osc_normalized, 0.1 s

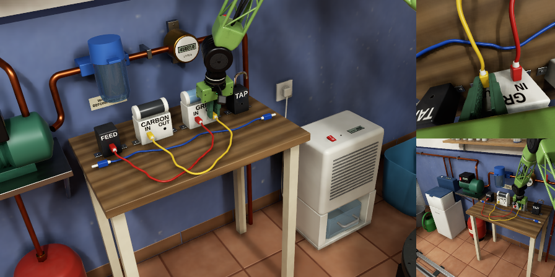R 894 -127 750, 14 -17 -97, 78 62 0, 15. Base. Camera 654 1082 1407, 18 -84 -51, -98 -17 -8

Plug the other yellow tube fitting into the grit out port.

[0.002, 0.001, 0.000, -0.001, -0.006, 0.005, 0.41, -0.001, 0.000, 0.001]
